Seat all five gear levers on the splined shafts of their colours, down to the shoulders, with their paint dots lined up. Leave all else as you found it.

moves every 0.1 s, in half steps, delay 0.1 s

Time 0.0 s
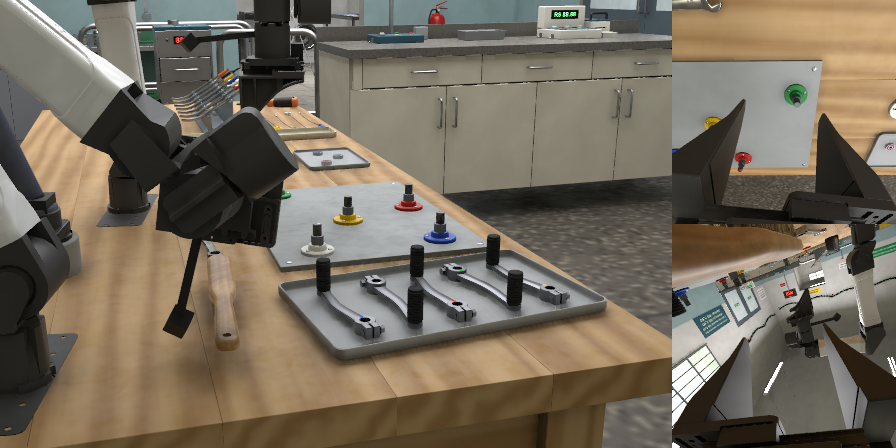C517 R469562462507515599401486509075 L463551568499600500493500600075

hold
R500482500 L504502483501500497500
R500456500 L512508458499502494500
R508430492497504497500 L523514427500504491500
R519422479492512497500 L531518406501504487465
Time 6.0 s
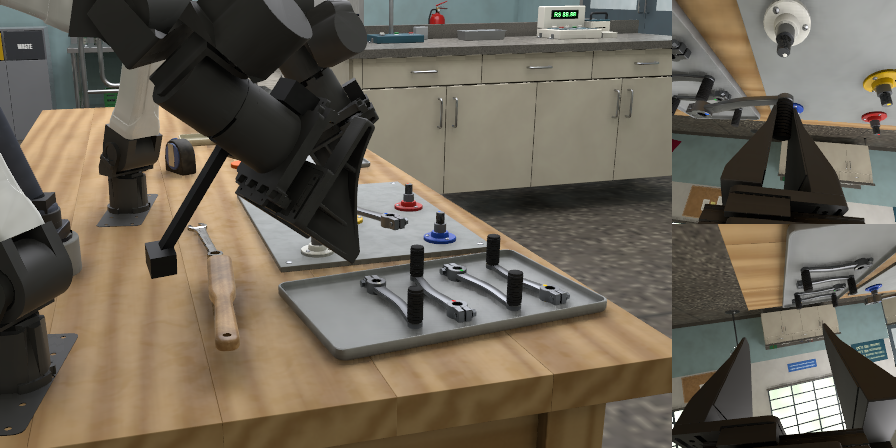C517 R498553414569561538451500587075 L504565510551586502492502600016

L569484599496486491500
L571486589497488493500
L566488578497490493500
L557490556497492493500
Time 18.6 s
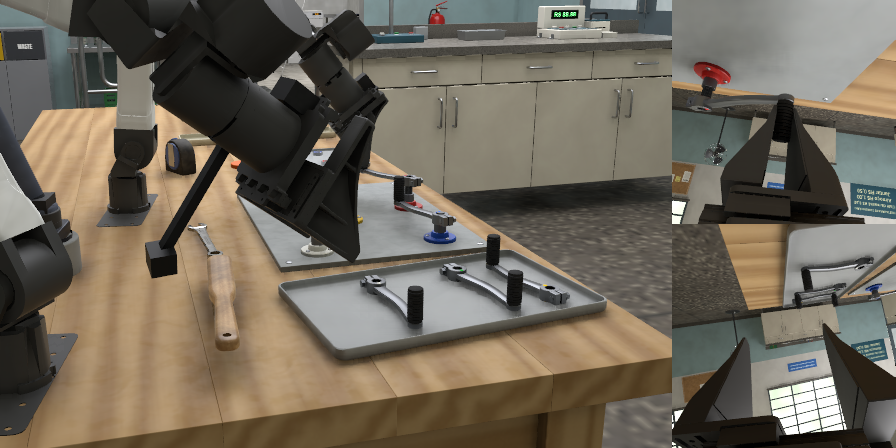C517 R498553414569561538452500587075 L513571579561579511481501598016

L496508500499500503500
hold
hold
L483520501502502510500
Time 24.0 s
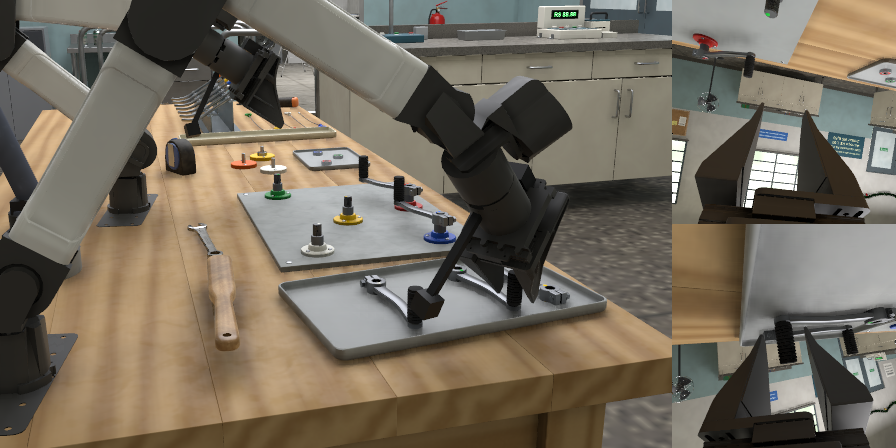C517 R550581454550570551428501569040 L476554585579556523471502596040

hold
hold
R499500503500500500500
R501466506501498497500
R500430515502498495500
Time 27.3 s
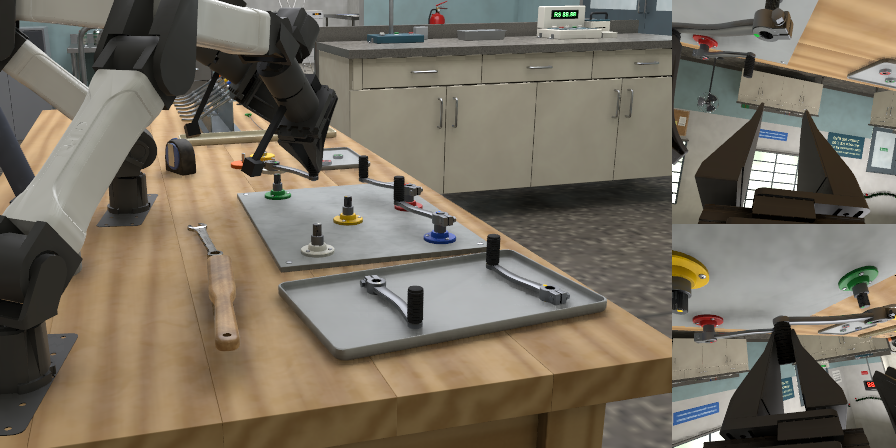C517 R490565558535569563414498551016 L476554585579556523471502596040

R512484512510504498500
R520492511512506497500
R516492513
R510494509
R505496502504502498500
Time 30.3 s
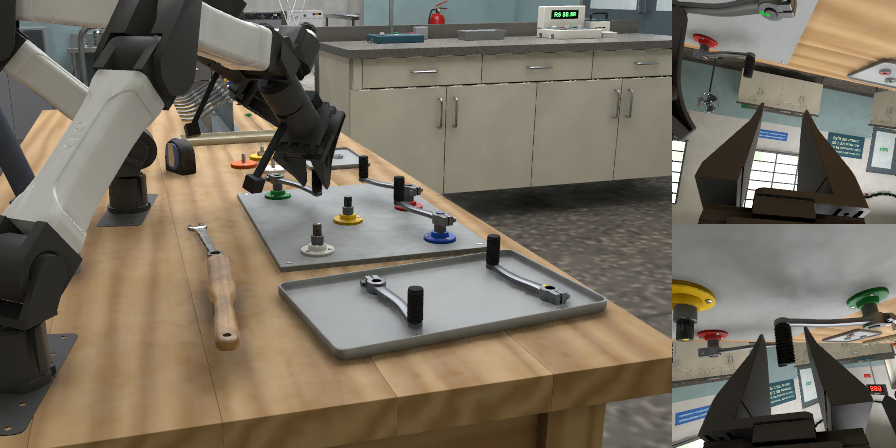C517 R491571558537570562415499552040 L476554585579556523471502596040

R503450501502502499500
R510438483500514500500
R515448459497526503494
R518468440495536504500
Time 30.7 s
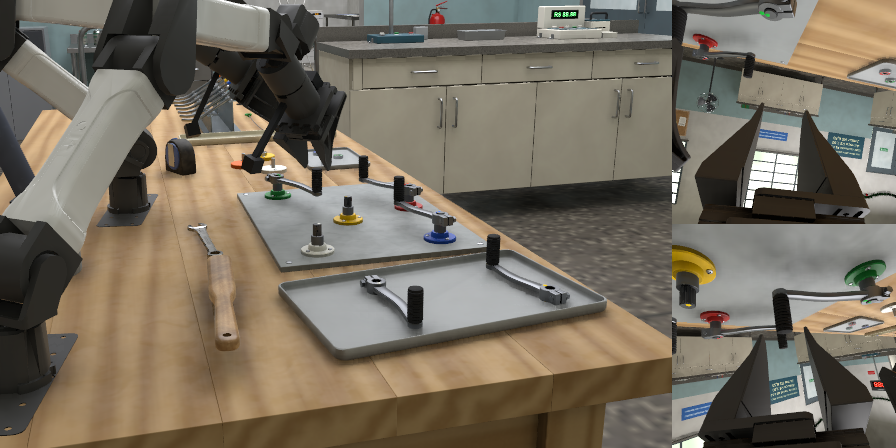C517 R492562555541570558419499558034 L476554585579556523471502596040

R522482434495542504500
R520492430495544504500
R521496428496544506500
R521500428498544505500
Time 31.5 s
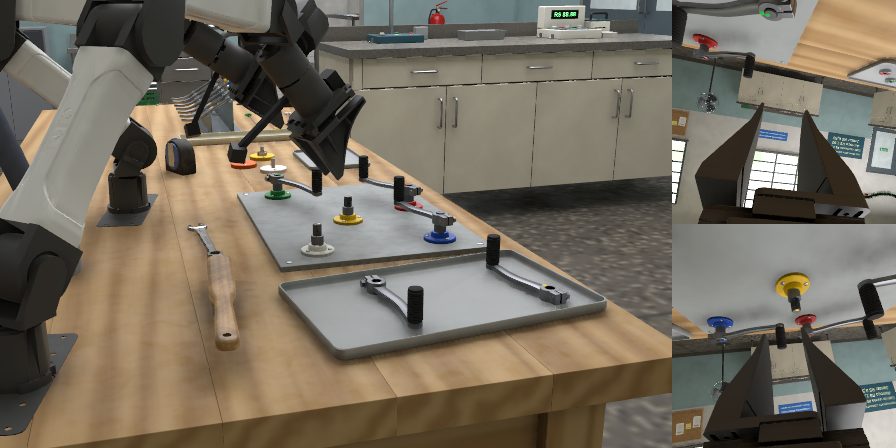C517 R500563530558577526461498592034 L476554585579556523471502596040

R517506427499544507500
R519506428499544507500
R518506431499544507500
R518506431501544506500
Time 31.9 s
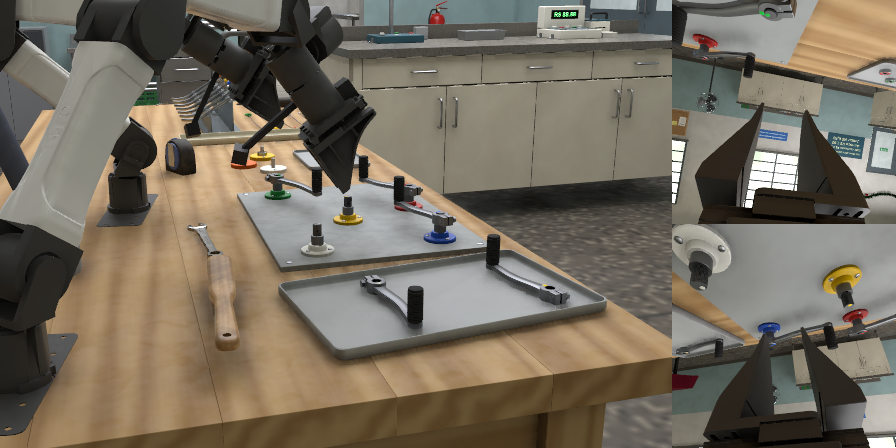C517 R503565517559580509488498599034 L476554585579556523471502596040

R515504430501544506500
R515504430501542508500
R515504430501542508500
R515506428503544507500
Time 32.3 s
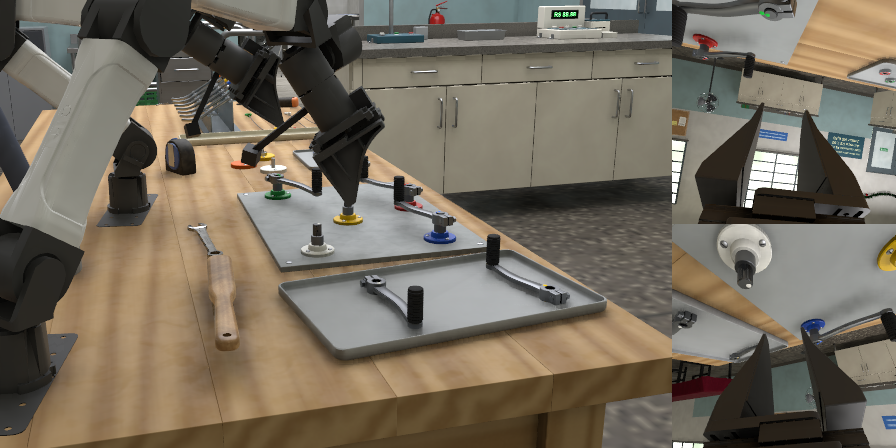C517 R506567504555584494515497599034 L476554585579556523471502596040

R514506426502544506500
R513506429502542506500
R514506431503542507500
R515506430505544507500
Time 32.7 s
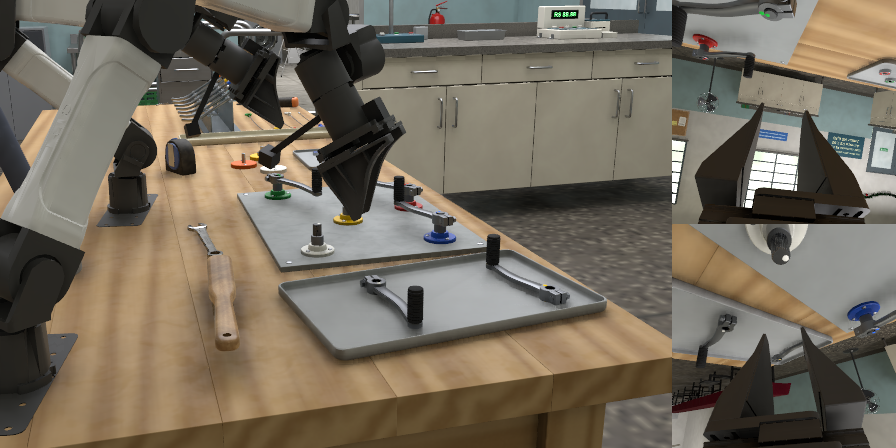C517 R509569492547586481542497591034 L476554585579556523471502596040

R516506432505544507500
R514506433507544506500
R514506431507544506500
R512506432507542506500
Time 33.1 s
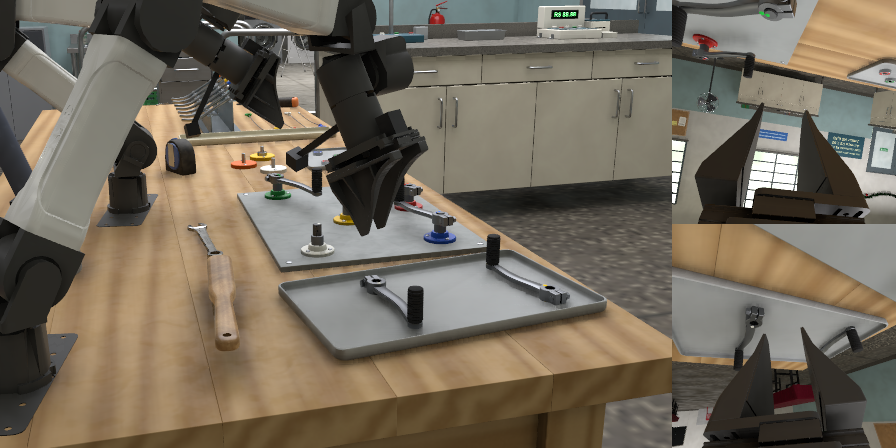C517 R512571479537589472566496575034 L476554585579556523471502596040

R513508434507542506500
R512508436507542506500
R513508434509544505500
R513508435508542503500
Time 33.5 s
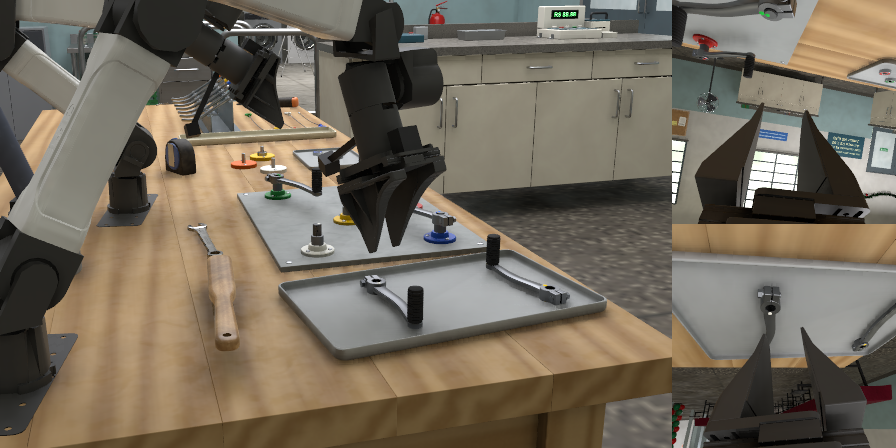C517 R515573467525591467584496555034 L476554585579556523471502596040

R512508436508542503500
R511506445508536503500
R508506453507532501500
R507508466504524500500
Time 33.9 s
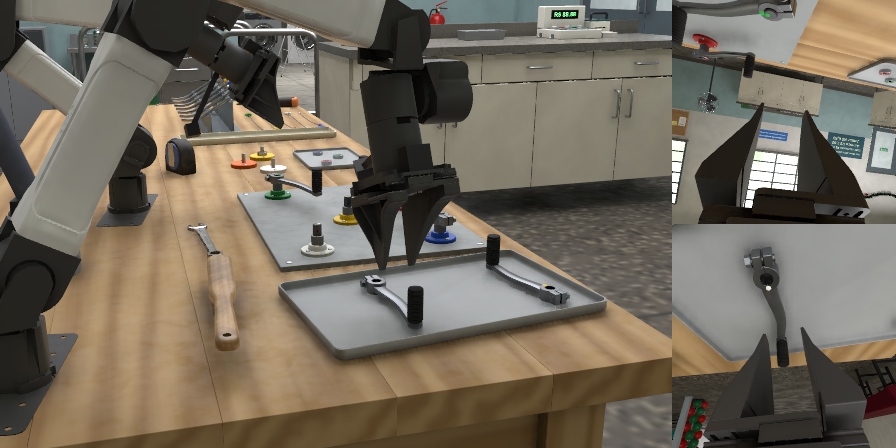C517 R517575456516593467594496533034 L476554585579556523471502596040

R503512477503516501500
hold
R500504496
hold
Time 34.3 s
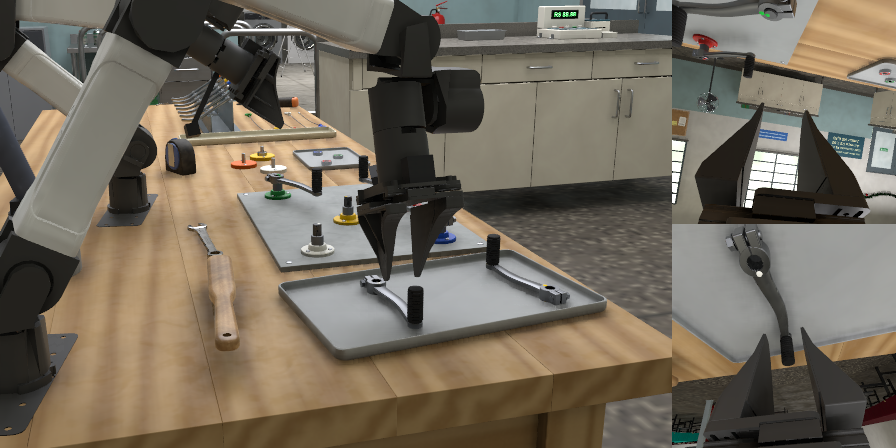C517 R518576453513593466596496527034 L476554585579556523471502596040

hold
R500514500
R499528498501502502500
R499534498
R497532499
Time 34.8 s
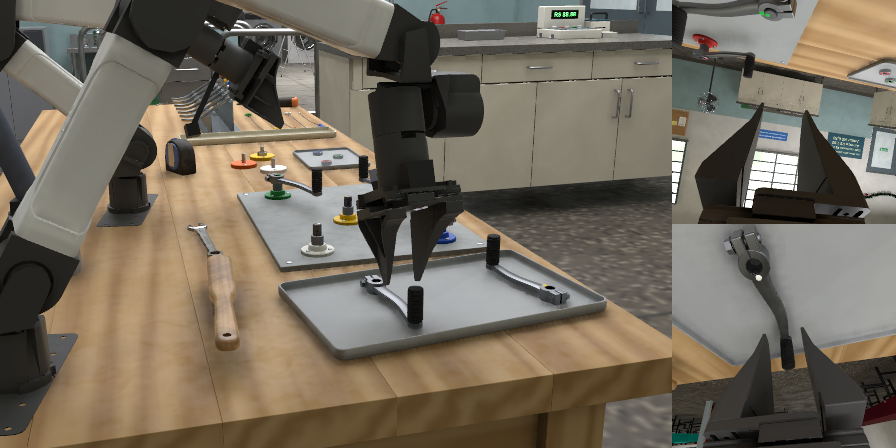C517 R518579453513593466596496527034 L476554585579556523471502596040

R497528499
R499528498
R500524500
R499520498
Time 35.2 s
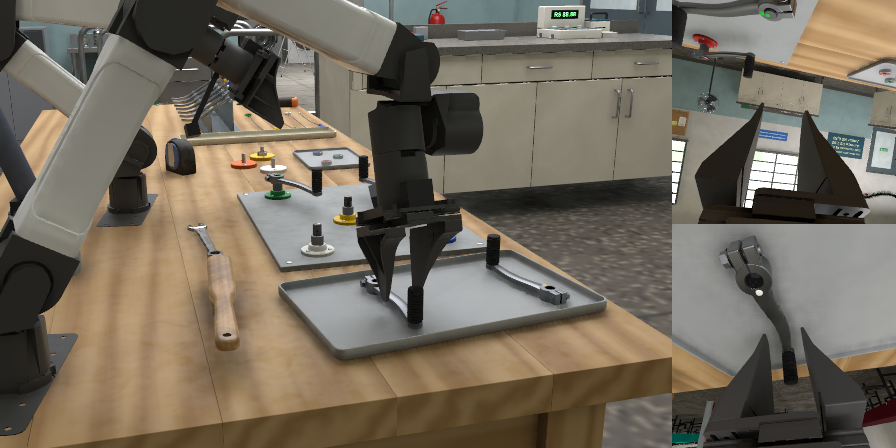C517 R518584454513593466596496527034 L476554585579556523471502596040

R497514499
hold
hold
hold
R500506500501500502466
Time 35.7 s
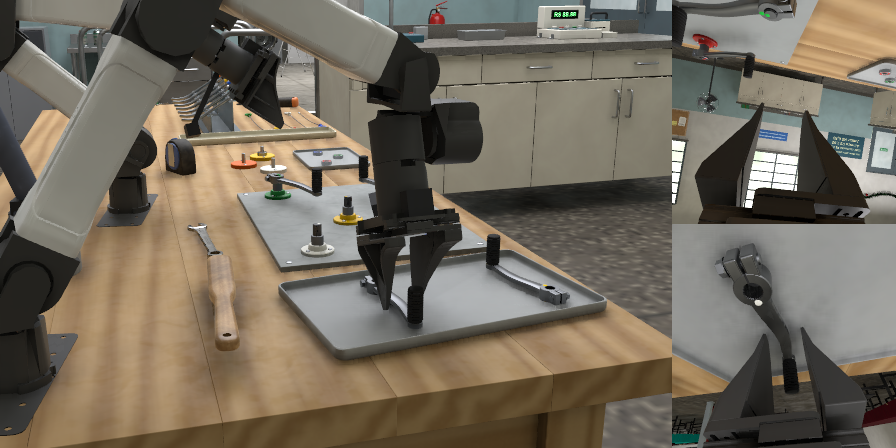C517 R518585453513593466596496527034 L476554585579556523471502596040

hold
hold
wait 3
R500490504500498500500
R500464511501492497500
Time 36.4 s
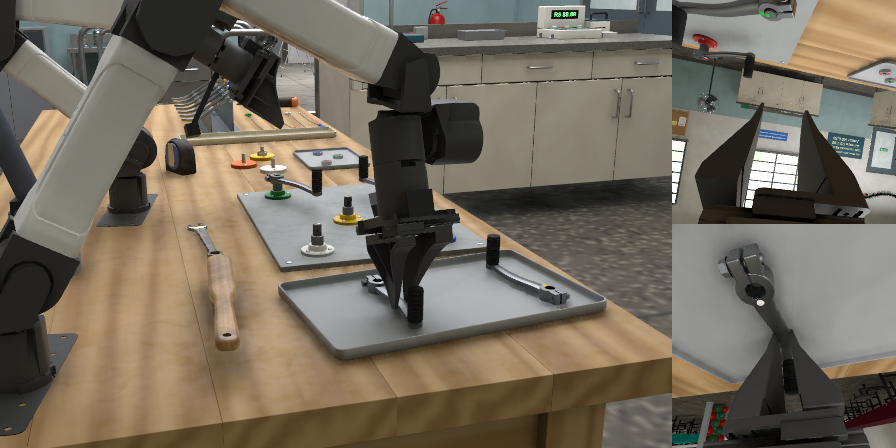C517 R518585454513593466596496527013 L476554585579556523471502596040

R502450521502484495500
R504450535502470495500
R503458547502460495500
R500466550502456495500
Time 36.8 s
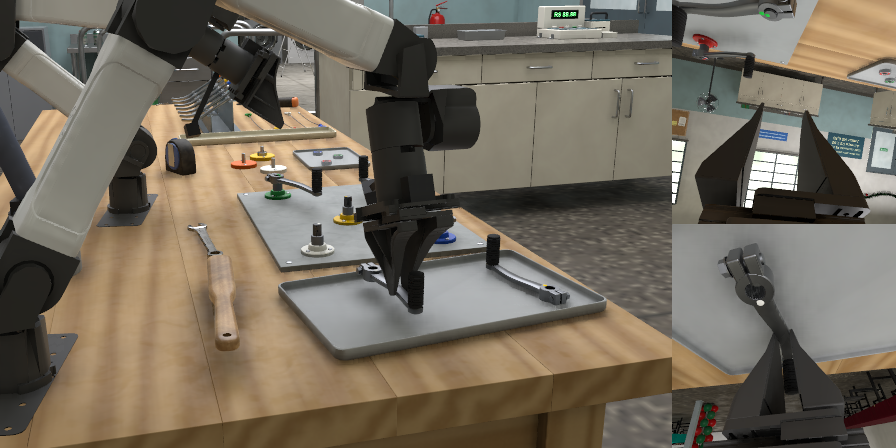C517 R517580458517593468592497539013 L476554585579556523471502596040

R497472547502456495500
R497474547500456496500
R497476547500454496500
R495478550501454497500
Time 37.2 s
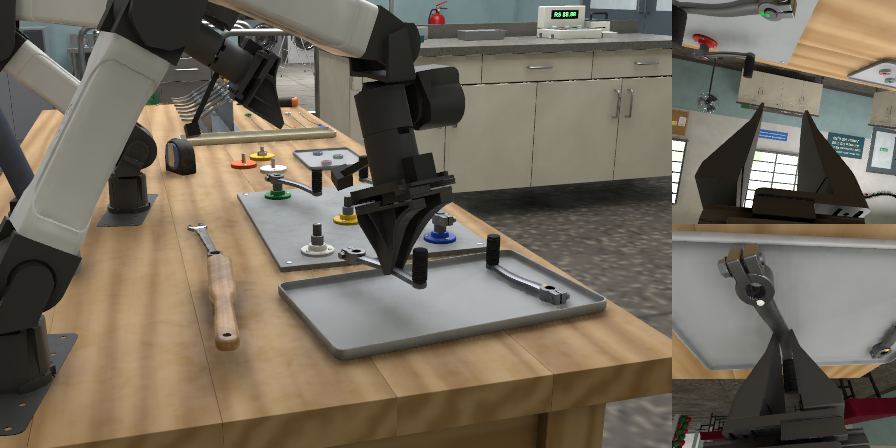C517 R516577466525593474577497563013 L476554585579556523471502596040

R497480549501456497500
R497480549501456497500
R498484551501456497500
R495488550501454497500
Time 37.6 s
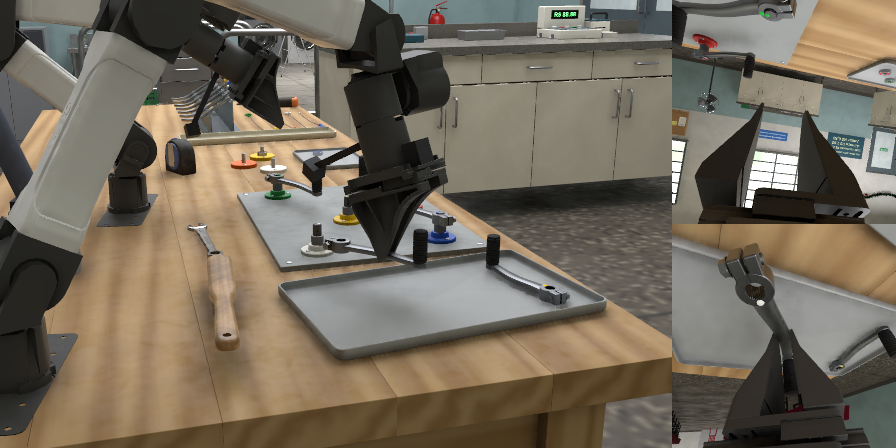C517 R514575474532593482556497583013 L476554585579556523471502596040

R495488550501456497500
R495488550499454498500
R495486550501456497500
R495484550501456497500
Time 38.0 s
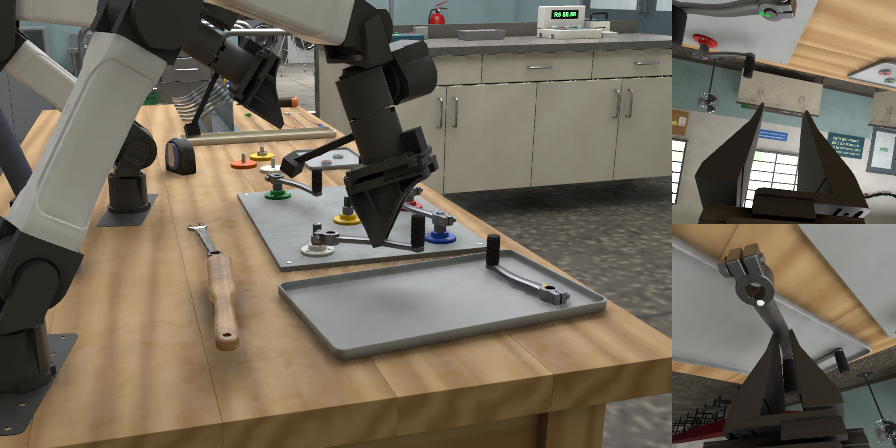C517 R512574483536593491530498595013 L476554585579556523471502596040

R495482550501456497500
R496482552501456497500
R495484550501454497500
R495484550503456497500
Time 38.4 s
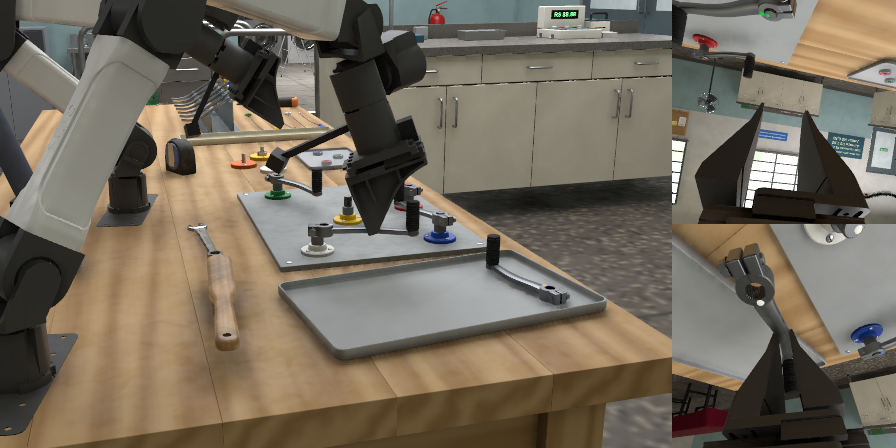C517 R511572491537593500503499600013 L476554585579556523471502596040

R494482551503456497500
R494482551501456497500
R494482551501454497500
R493484549501454497500
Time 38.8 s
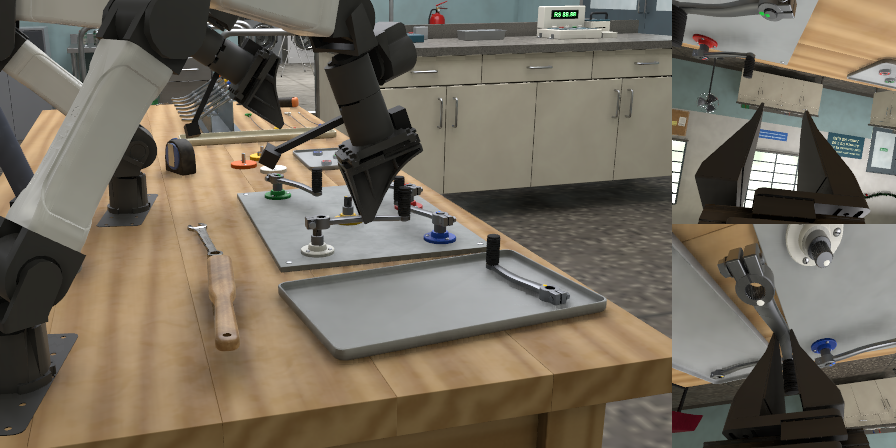C517 R509571499536593511474499597013 L476554585579556523471502596040

R493484549501456497500
R493484549501456497500
R493484544503460497500
R493486540503464497500
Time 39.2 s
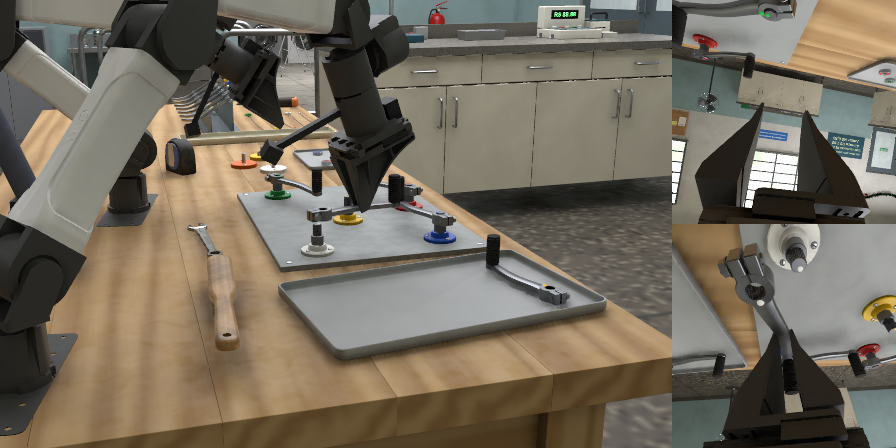C517 R507569508532593520448499585013 L476554585579556523471502596040

R494490531501472497500
R498496525501480497500
R498498516503488497500
R500496511
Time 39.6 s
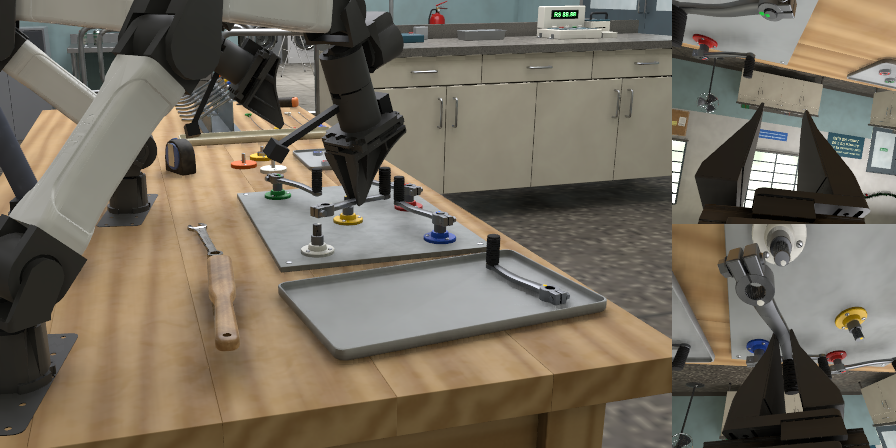C517 R506569512529593525435500576013 L476554585579556523471502596040

hold
hold
R491498515503498501500
R481504526503496501500
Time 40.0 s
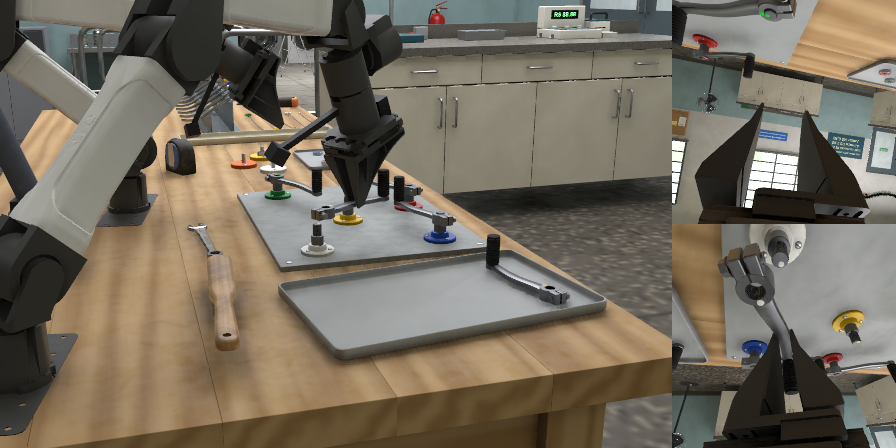C517 R505570513528593525434500575013 L476554585579556523471502596040

R481508526
R487506521
R496504511 L498504501
R501502506504500498500
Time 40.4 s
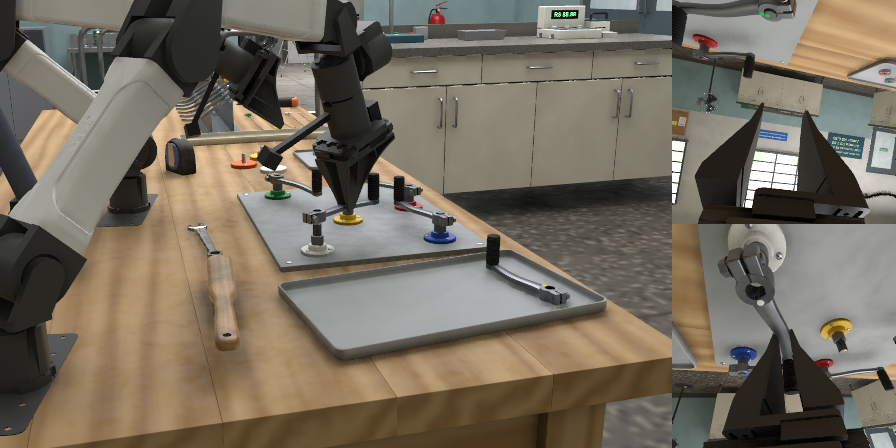C517 R503572516527593526433499574013 L476554585579556523471502596040

R502502504
R497502503502500499500
R497502503
hold
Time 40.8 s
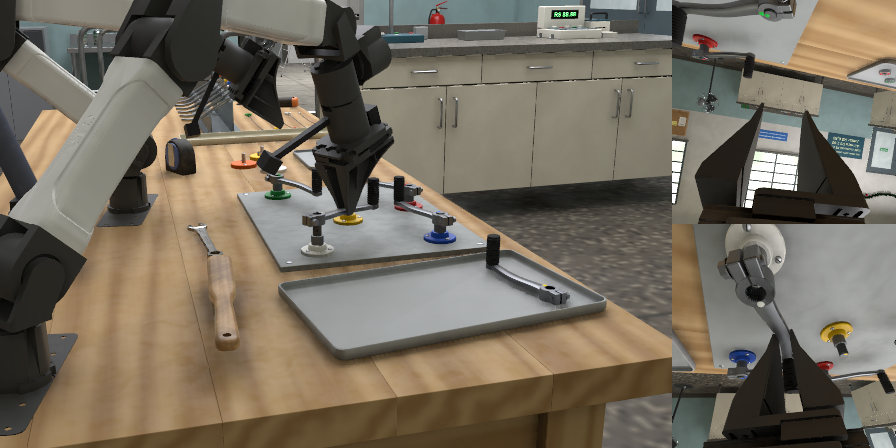C517 R503573516527593526433499574013 L476554585579556523471502596040

hold
hold
R502490499503500497500
R506484498506500493500
R503488497506500493500
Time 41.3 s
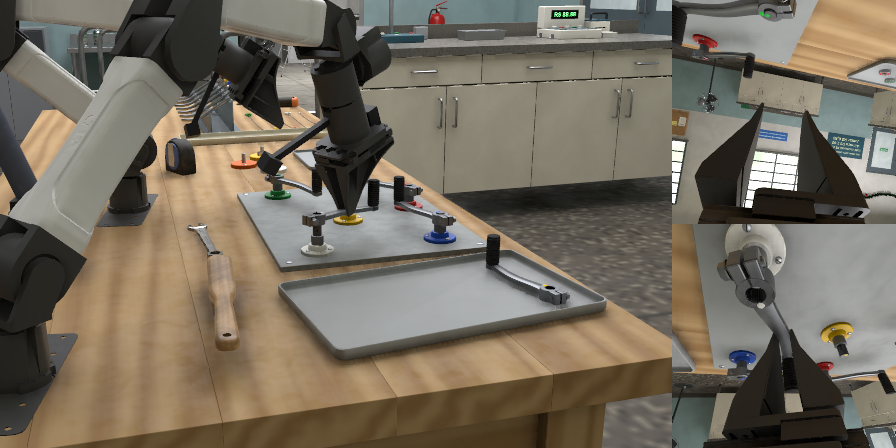C517 R503573516528592526433499574013 L476554585579556523471502596040

R503490497504500494500
hold
hold
hold
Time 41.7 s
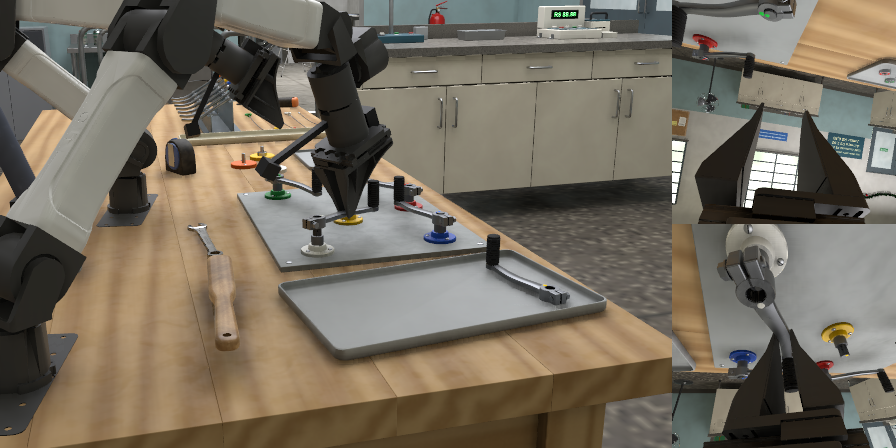C517 R503574515530591528433500574013 L476554585579556523471502596040

R501494497
R501504497
R502514495
R499518492
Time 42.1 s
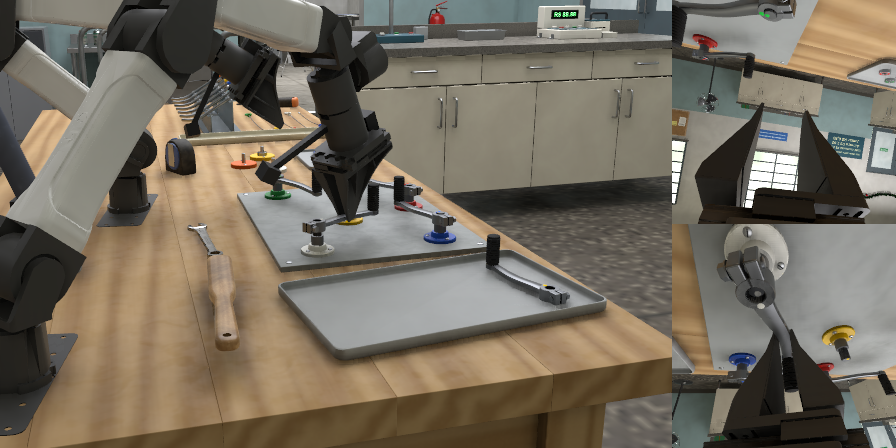C517 R503575516530591529433499574013 L476554585579556523471502596040

R498524490
R496520491498500501500
R495522489
hold
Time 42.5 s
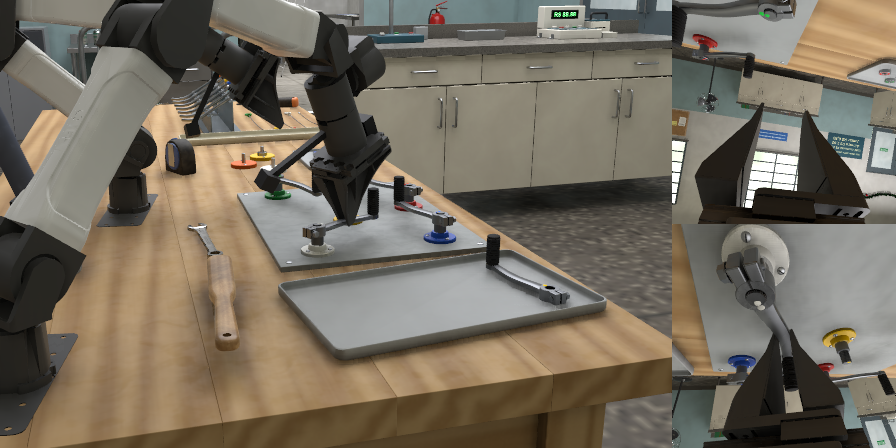C517 R503577516532590530433499574013 L476554585579556523471502596040

R494522492
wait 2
R498508494498500501500
R499496498500500500521
R497494499500500500500
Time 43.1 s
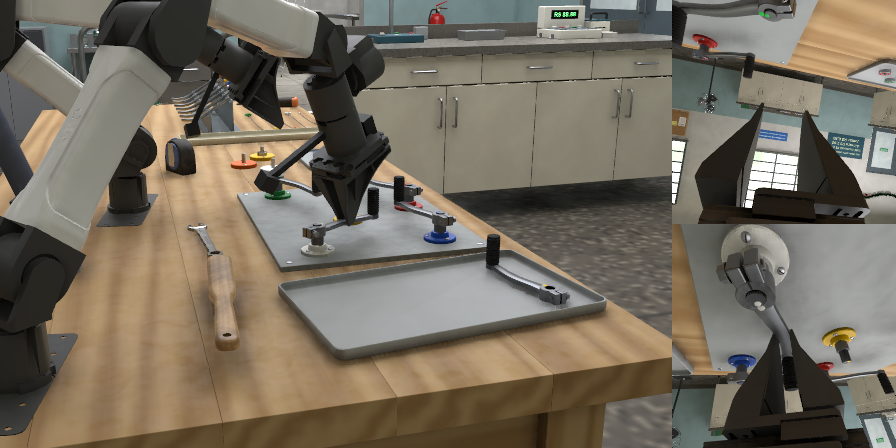C517 R503577516532590531433499574028 L476554585579556523471502596040

R499496498
hold
R504492500
R511474495502504499500
R519458489503508497500
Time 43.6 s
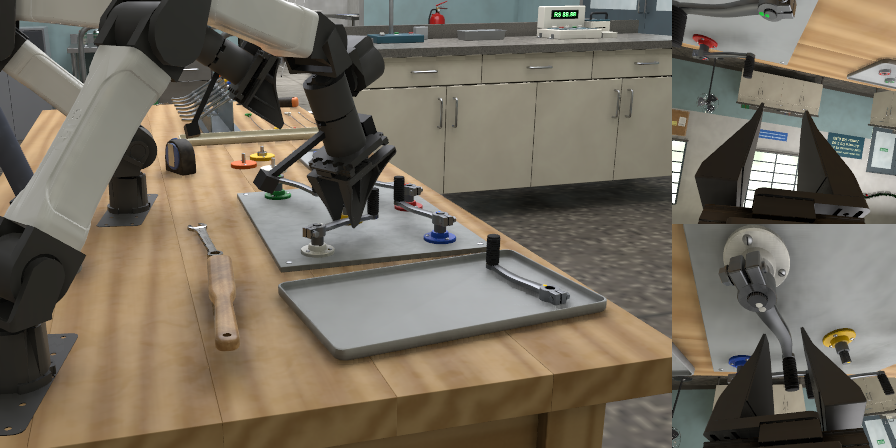C517 R503576515532590530433499574034 L476554585579556523471502596040

R543458475505520496500
R568470460506530493506
R585478450507536491500
R586486447505538491500
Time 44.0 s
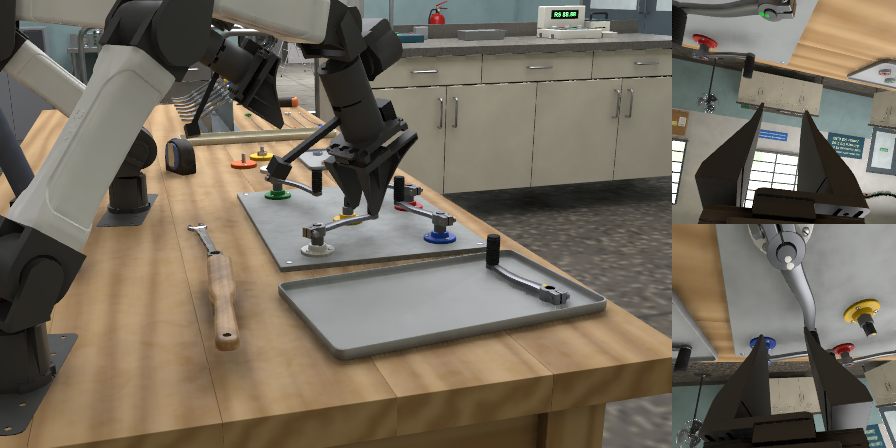C517 R514571509540588527446499584040 L476554585579556523471502596040

R584490448505538491500
R584492448505538491500
R585494446503540492500
R587496445503540492500
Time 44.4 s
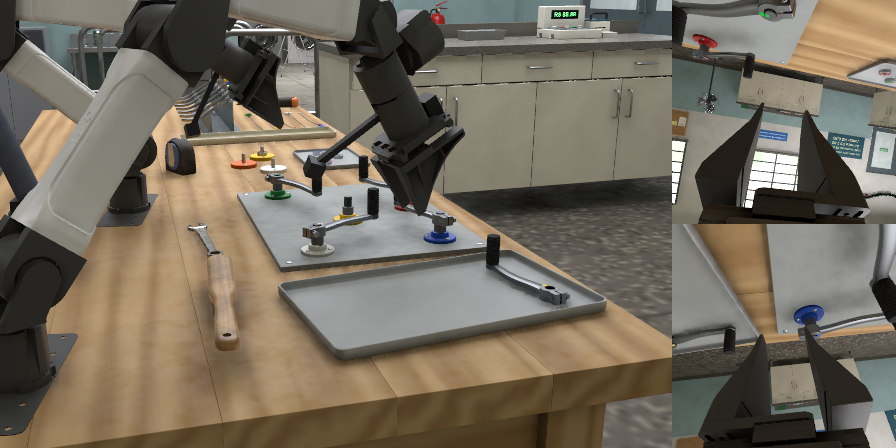C517 R530568499550584519468498595040 L476554585579556523471502596040

R584498446501538493500
R579498446501536493500
R567498454501532493500
R557498460499526494500
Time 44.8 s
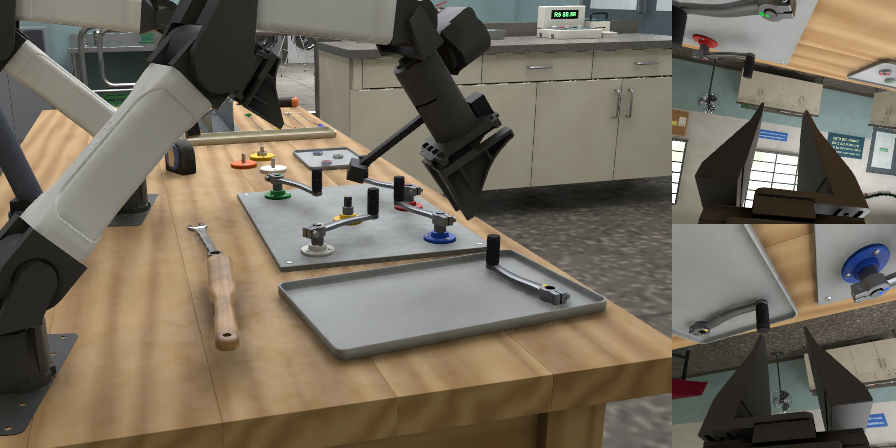C517 R544567490558581508490498599040 L476554585579556523471502596040

R540504472500518496500
R528510484500512496500
R513510490
hold
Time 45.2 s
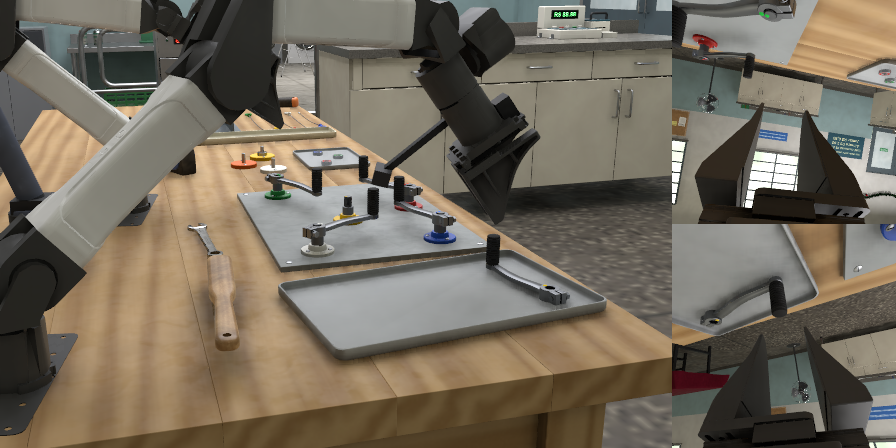C517 R550567487561579503498497600040 L476554585579556523471502596040

hold
R501514497
R501524497
R500534496
R500532496498502501500
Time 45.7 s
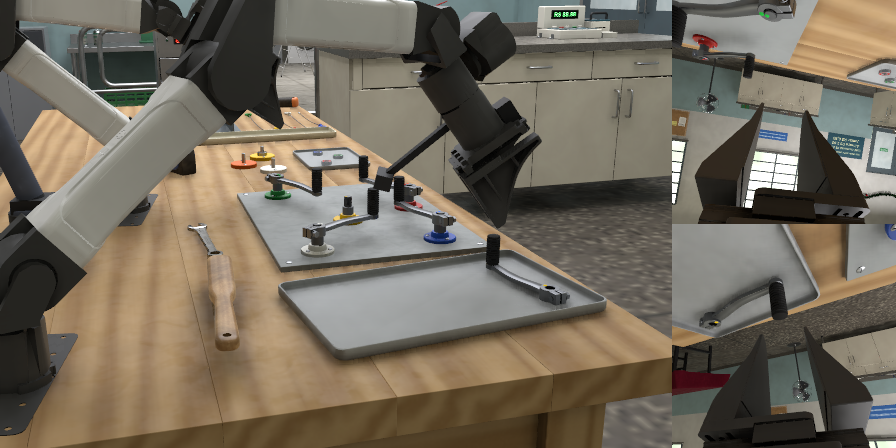C517 R550570487560580503498498600040 L476554585579556523471502596040

R501528497498502501500
R504522498
R504524498
R501530497
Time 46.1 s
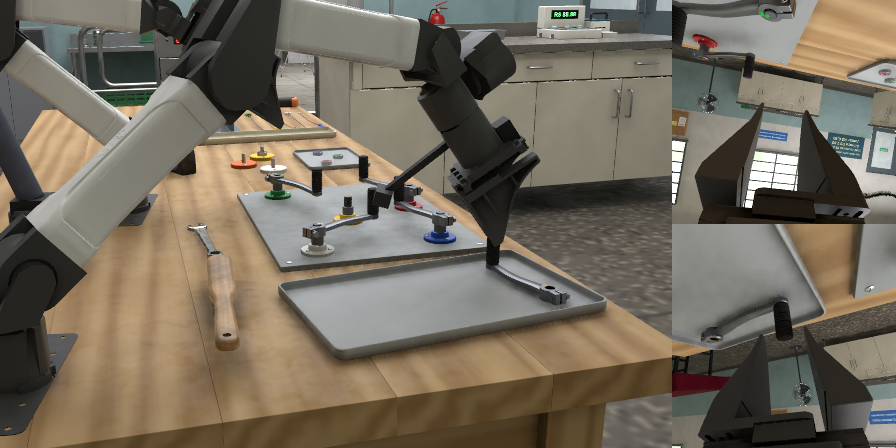C517 R550575487560580503498498600040 L476554585579556523471502596040

R497530499
R499524498
R502518499
R500516500
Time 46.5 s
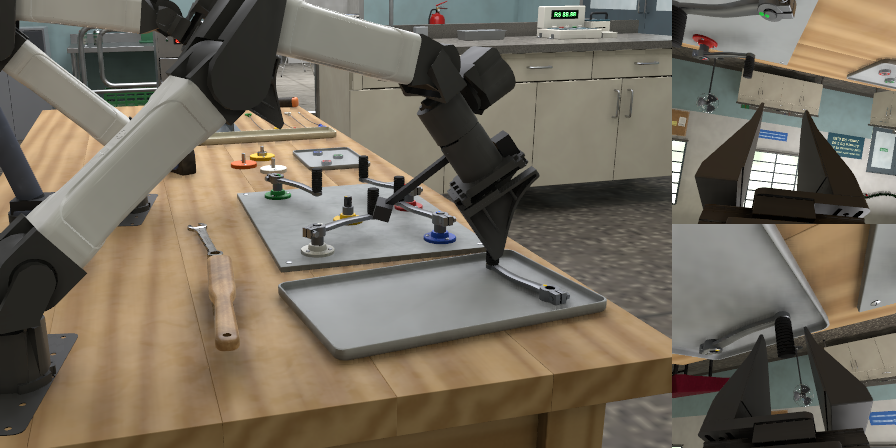C517 R550579487560580502498498600040 L476554585579556523471502596040

R500512500
hold
hold
hold
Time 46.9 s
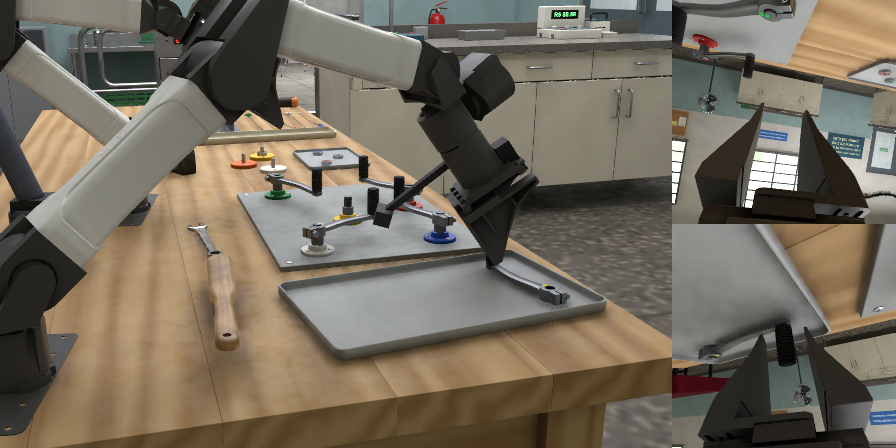C517 R549581487560580502498498600040 L476554585579556523471502596040

R500506500498500501460
hold
hold
R500504500500502500500
R500504500
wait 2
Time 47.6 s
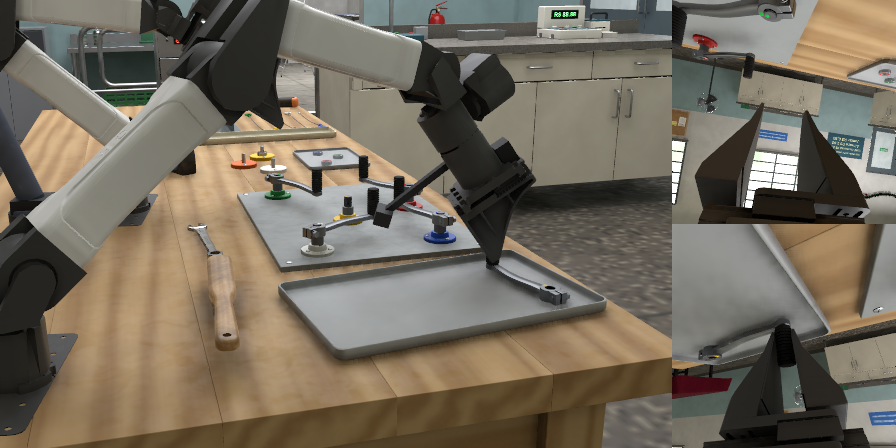C517 R550581487560580502499498600016 L476554585579556523471502596040

hold
R503484501499500498500
R505448502500500496500
R504412505501496493500
R496386515501492493500
R476376526501484493500
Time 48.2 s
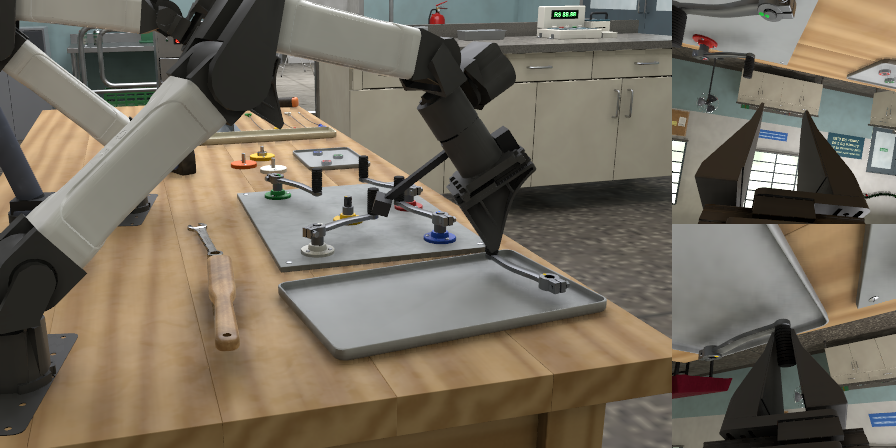C517 R549573487559581503497499600016 L476554585579556523471502596040

R458378540502474490500
R443398549502466490500
R432420555501462493500
R427440558501460493500
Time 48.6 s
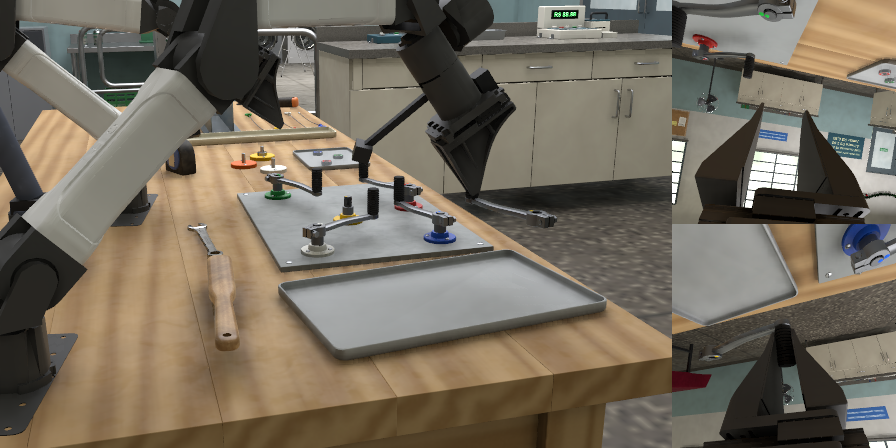C517 R539556495559580513480498598016 L476554585579556523471502596040

R424454557501458493500
R424464555501458493500
R426468556503458492500
R427472558503458492500
